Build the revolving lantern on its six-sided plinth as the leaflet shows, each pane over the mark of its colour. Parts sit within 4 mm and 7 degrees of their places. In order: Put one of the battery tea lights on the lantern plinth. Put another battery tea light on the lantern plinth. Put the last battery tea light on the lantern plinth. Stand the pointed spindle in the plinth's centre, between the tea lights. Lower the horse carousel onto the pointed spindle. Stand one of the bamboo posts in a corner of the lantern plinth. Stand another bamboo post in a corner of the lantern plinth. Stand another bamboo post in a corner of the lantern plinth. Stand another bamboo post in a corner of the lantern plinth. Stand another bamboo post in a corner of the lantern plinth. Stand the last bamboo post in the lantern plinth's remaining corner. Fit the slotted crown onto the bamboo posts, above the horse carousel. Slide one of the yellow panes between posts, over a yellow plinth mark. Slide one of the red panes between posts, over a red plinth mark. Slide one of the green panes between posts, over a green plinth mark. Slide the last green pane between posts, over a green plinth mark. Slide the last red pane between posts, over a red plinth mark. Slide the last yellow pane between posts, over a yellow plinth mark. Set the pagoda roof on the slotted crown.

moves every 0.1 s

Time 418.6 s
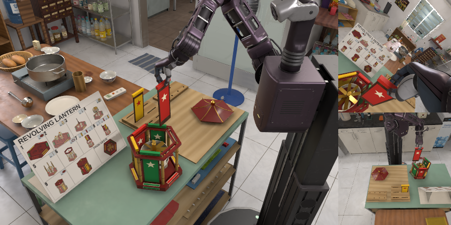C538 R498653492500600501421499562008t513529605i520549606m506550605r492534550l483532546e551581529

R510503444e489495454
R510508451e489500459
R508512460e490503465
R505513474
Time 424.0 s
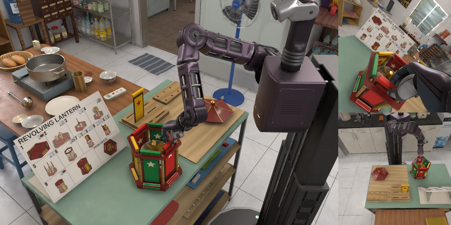C538 R503705468497600498422499563008t513529605i520549606m506550605r492534550l483532546e522613500

R502502500e498506504
R501503500e498506503
R501503500
R501504499
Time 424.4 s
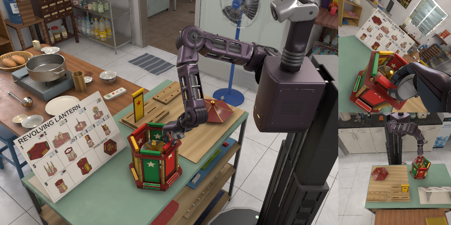C538 R503706468496600498422498563008t513529605i520549606m506550605r492534550l483532546e522616502

R501505499
R501506499
R501506499
R501506499
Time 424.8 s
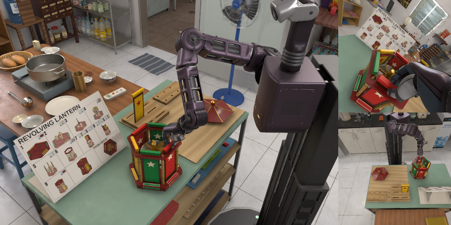C538 R503709468496600498422498563008t513529605i520549606m506550605r492534550l483532546e521618501

R501506499
R501506499e497509504
hold
hold
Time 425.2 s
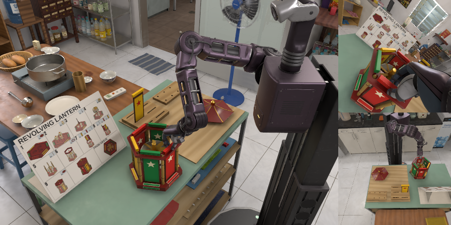C538 R503711468496600498422498563008t513529605i520549606m506550605r492534550l483532546e520620502

R501500500
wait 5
Rt500504499i500498499m500498499
Rt500501500i500499500m500499500
Rt500498500i500502500m500502500
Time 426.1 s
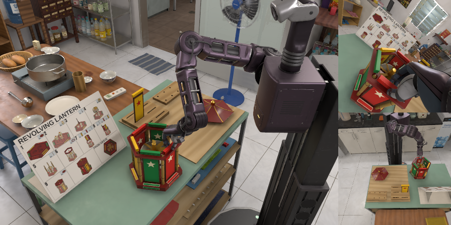C538 R503711468496600498422498563009t513528605i520550606m506550605r492534550l483532546e520620502

Rt500496500i500504500m500504500
Rt500491500i500511500m500510500r500500501l500500501
Rt500490499m500508500r500500502l499500502
Rt500491499i500505499
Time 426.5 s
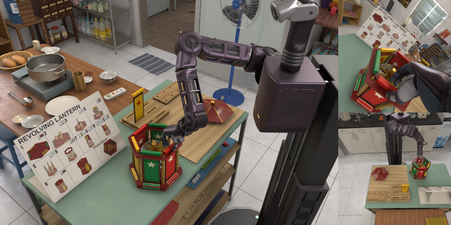C538 R503711468496600498422498563025t513521605i520559606m506558605r492534551l483532547e520621502

Rt500495499r500500502l500501502
Rt500501500l500501502
Rr500500502
hold
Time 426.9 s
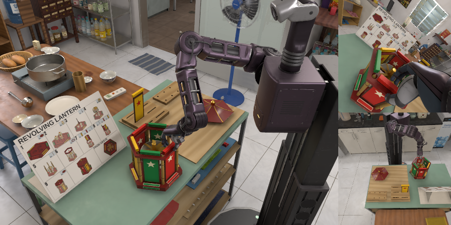C538 R503711468496600498422498563029t513518604i520559605m506560605r492534553l482533549e520621502

R501499499r499500502
R501495499
R501489500
R500480500r500500501
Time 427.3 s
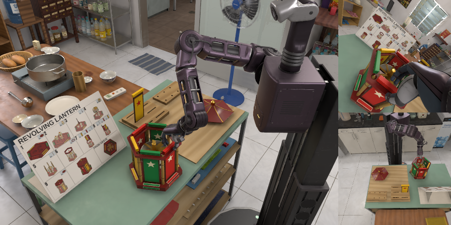C538 R503709468496600498422498563028t513519604i520559605m506560605r491534555l482533550e520619502

R500469500e510470502
R500458502e517456502
R499448504e521453510
R497443508500500499500e522458522
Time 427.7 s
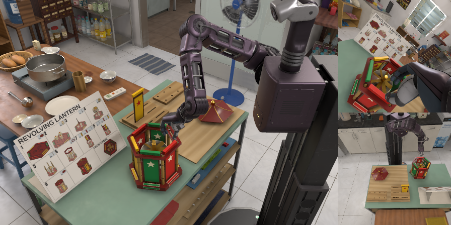C538 R503693469496600498422498563028t513519604i520559605m506560605r492533556l482533550e526604505

R493444514e526460525
R488448522e530461525
R483453528e528470530
R479461535
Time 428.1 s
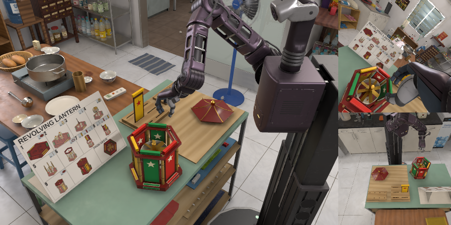C538 R498672477497600498422499563028t513519604i520559605m506560605r492533556l482533550e537590515

R473471542501500499500
R470482547
R468492548
R469499548
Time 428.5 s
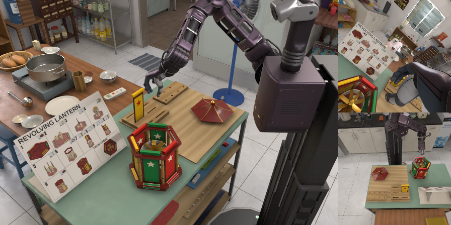C538 R487664496498600498422500563028t513519604i520559605m506560605r492533556l482533550e542590532

R470505549501500500500
R472509549
R474514549e499528532
R476517548e499535534
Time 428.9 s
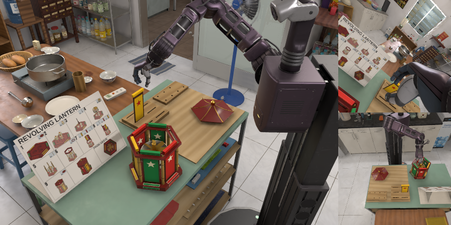C538 R475667516499600499422500563028t513519604i520559605m506560605r492533556l482533550e542599544

R478522549500499500500e499540533
R481525549e501539529
R485529548501500500500e502540526
R489532546e504539523
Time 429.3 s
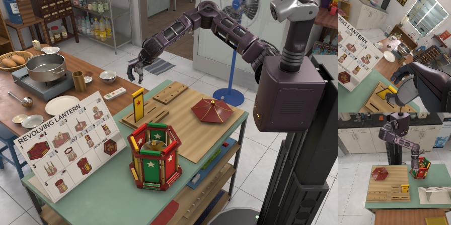C538 R467677536500600499422500562028t513519604i520559605m506560605r492533556l482533550e542615556

R492535544e505538520
R495537543e506535517
R498540541
R501540536501500500500
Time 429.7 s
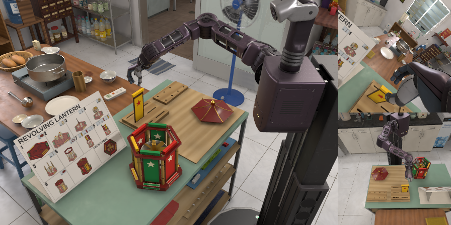C538 R464692554500600499422500562028t513519604i520559605m506560605r492533556l482533550e544629563

R502536529
R503530520
R503523512
R502514505e503513503
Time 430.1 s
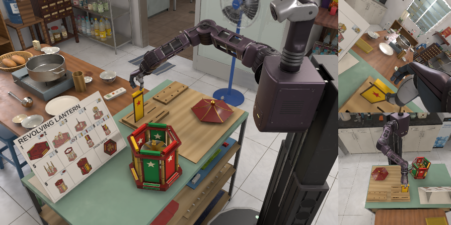C538 R465705564500600500422500562028t513519604i520559605m506560605r492533556l482533550e545636564

R501506501
R501501500500500500500
hold
hold
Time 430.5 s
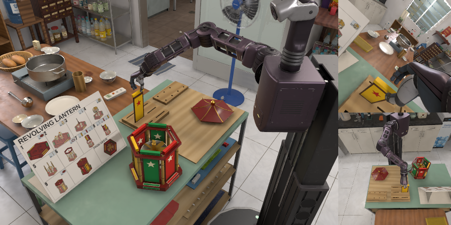C538 R465707564500600500422500562028t513519604i520559605m506560605r492533556l482533550e545638565

hold
hold
R501499498
R501498498
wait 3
R501503498t500504500i500496500m500495500
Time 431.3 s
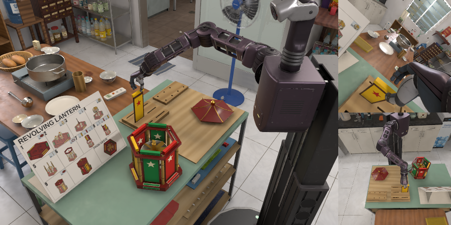C538 R465707564500600500422500562028t513519604i520559605m506560605r492533556l482533550e545638565

R500507497
R500509496t500504500i500496500m500495500
R500508497t500503500i500496500m500495500
R500505499t500503500i500496500m500495500
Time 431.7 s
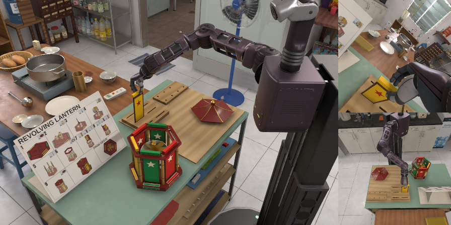C538 R464710563500600500422500562018t513523604i520554605m506553605r492533556l482533550e544639564

R500501501t500503500i500496500m500495500
R499499501t500503500i500496500m500495500
Rt500503500i500496500m500495500
Rt500499500i500496500m500499500
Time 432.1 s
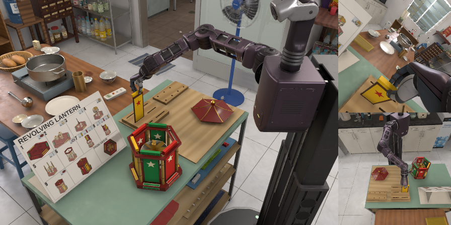C538 R464711564500600500422500562010t513526604i520549605m506548606r492533556l482533550e543640564

Ri500496500
Ri500495500
Rt500501500i500497500m499499500
Rt500507499i499499499m499497499r500500499
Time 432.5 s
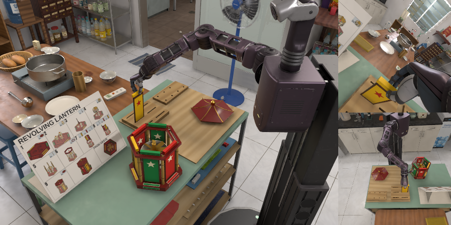C538 R464711564500600500422500562011t513523605i521546606m506548606r492533556l482533550e543640564

Rt501510498i499499499m499496498r500500497l500500498
Ri499498499l501500498
Rl501499500
Rt500507498i499496498m500496498l501499500
hold
Rl501499500
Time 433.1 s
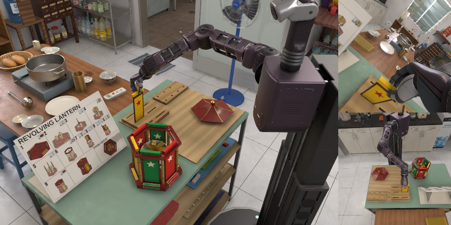C538 R464711564500600500422500562008t512526604i520547605m505547605r492533553l483531548e543640564

Ri499497499
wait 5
R501495499
R501491499
R501487499
R502486499
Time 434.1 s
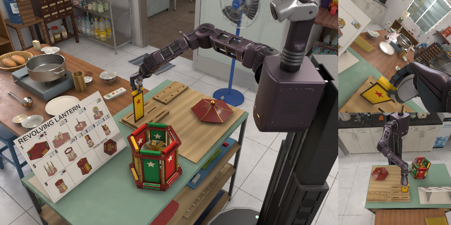C538 R464708564500600500422500562008t512526604i520547605m505547605r492533553l483531548e544639564

R501484499
R501482499
R503479496500498500500
R506475491500496500500
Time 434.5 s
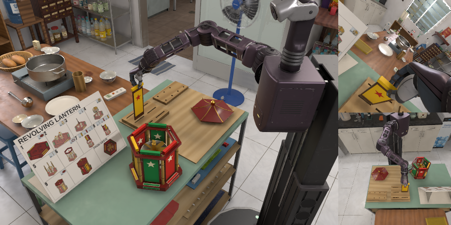C538 R464701564500600500421500562008t513526604i520547605m505547605r492533553l483531548e546636565

R511468483500493500500e513482508
R516463475500490500500
R520460468500487500500
R521461465500485500500
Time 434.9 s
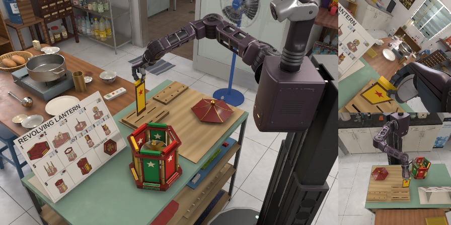C538 R469688555500600500414500551008t513526604i520547605m505547605r492533553l483531548e551629569

R522461463500483499500
R522462461500482499500
R523464459500481500500
R523466459500481500500e510486502
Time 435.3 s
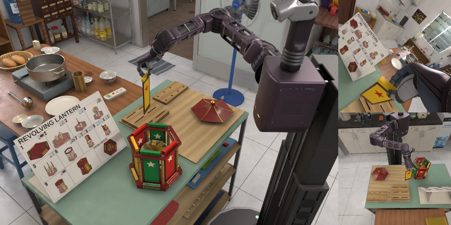C538 R478673540500600500404500529008t513526604i520547605m505547605r492533553l483531548e557624571

R524468458500480499500
R524470456500480499500
R524473454500480500500
R525476453500481500500
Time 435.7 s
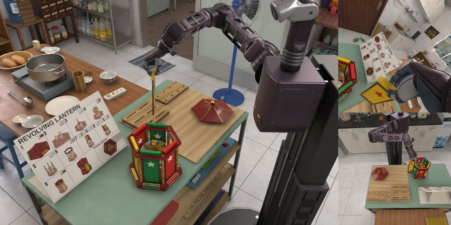C538 R487661524499600500400499503008t513526604i520547605m505547605r492533553l483531548e559619571

R526481451499481499500e496486493
R526487450499482499500e493485490
R526494450500483500500
R525500451500485500500
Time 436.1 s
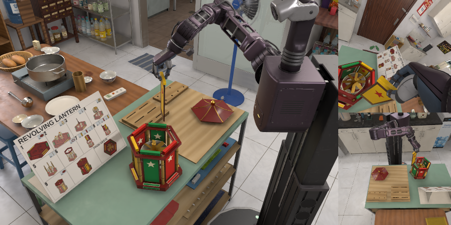C538 R497655505500600500402500478008t513526604i520547605m505547605r492533553l483531548e556613567

R522505457499488499500
R518508464499491499500
R512510475500494500500
R508509484500496500500
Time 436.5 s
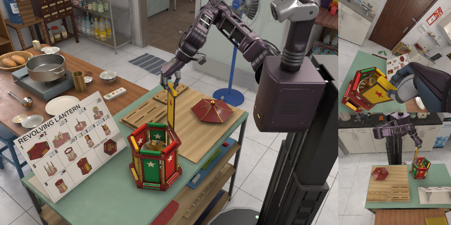C538 R505658490500600500406500465008t513526604i520547605m505547605r492533553l483531548e550611562

R504506492
hold
hold
hold
hold
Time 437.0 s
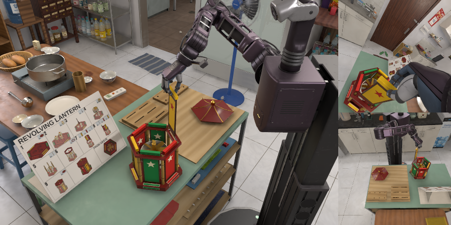C538 R506660488500600500407500463008t513526604i520547605m505547605r492533553l483531548e549612561

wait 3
R501501498
R501503497500499499500
R501504496
R500505497501499499500
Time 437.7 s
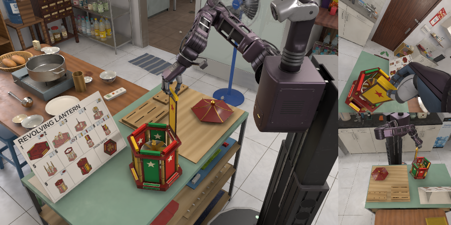C538 R506661488501600500407501462008t513526604i520547605m505547605r492533553l483531548e549612561

R500505498501500499500
R500505499
R500505499
R500505499e501499501
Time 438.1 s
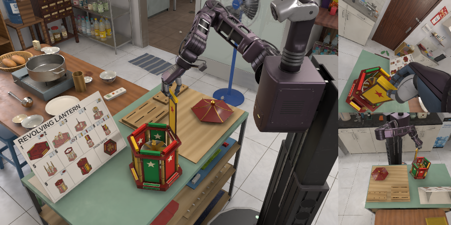C538 R505663488502600501407502462008t513526604i520547605m505547605r492533553l483531548e548613561

R501505498
R501504498
R501504498
R501505499
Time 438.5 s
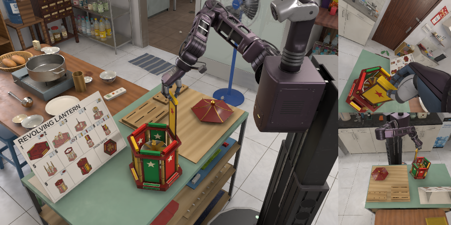C538 R505665488502600501407502462008t513526604i520547605m505547605r492533553l483531548e547613560

R501506499
R501505499
R501503499
hold
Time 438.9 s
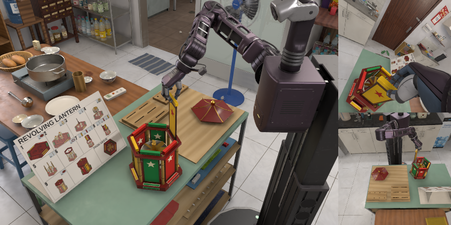C538 R506667488502600501407502462008t513526604i520547605m505547605r492533553l483531548e547614560

R500500499
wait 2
R501505499
R501514499
R501527499
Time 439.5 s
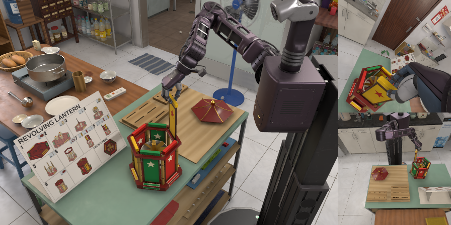C538 R505669488502600501407502462008t513526604i520547605m505547605r492533553l483531548e546615561

R500538499
R500546499
R500550499500499500500e490527500
R501550499
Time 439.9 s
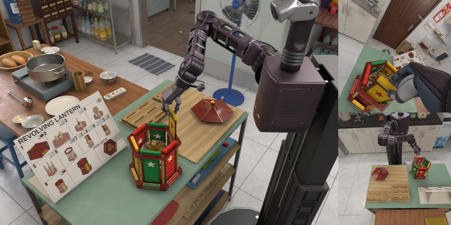C538 R505687488502600501408502462008t513526604i520547605m505547605r492533553l483531548e542625560

R501546499
R501537499
R501528499
R501517499
